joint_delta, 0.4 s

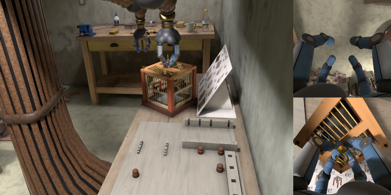R joints 7 83 -102 94 82 -79 38, 579 150 250, -1 0 -100, 64 77 -1, 17, tips 0 -19 178, 19 0 177, 0 18 177, -18 0 178. L joints 40 68 93 54 -73 -74 35, 366 939 106, 0 1 -100, 67 -74 -1, 60, tips 0 40 179, 39 0 179, 0 -40 179, -40 0 179. Torso joints 490. Camera 584 -1123 673, -9 89 -44, 100 7 -7

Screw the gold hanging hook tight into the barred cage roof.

R504483519502484481937485t500515491i477499486m501478486r523500486 L500501500501500499500501t500500500i500500500m500499500r499500500 T499
